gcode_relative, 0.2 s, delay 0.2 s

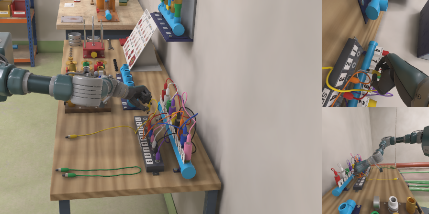R 657 39 103, 74 -40 -55, 47 88 -1, 1, tips 18 35 106, 18 58 109, 7 45 62, -10 44 56, -22 42 51. Base. Camera 369 -1564 915, 18 88 -44, 98 -18 5

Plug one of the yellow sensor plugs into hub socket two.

G91 G1 X0.1 Y0.2 Z-4.9 A0.0 B0.0 C0.0 S0.0
M100 (thumb) -1.1 -5.0 4.1
M100 (index) -1.0 3.9 4.1
M100 (middle) 0.0 1.0 -1.1
M100 (ring) 0.1 -0.1 -1.8
M100 (little) -0.4 1.1 -1.2
